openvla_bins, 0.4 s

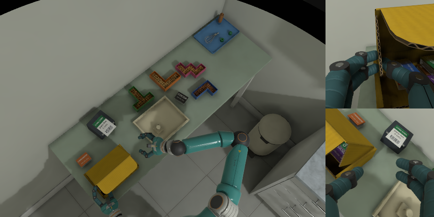R -107 184 1568, -76 0 65, 4 -100 5, 51, tips 0 -34 145, 12 33 147, -12 34 147. L -332 405 1554, -61 -72 34, 78 -48 40, 0, tips 0 7 145, 12 -9 147, -12 -7 146. Base. Camera 1714, 5 -40 -91

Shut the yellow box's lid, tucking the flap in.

119 115 111 128 158 83 103 128 128 128 128 128 128 128 128 128 128 128 128 128 128 128 0 128 128 128 128 128 128 128 128 128 128 128 128
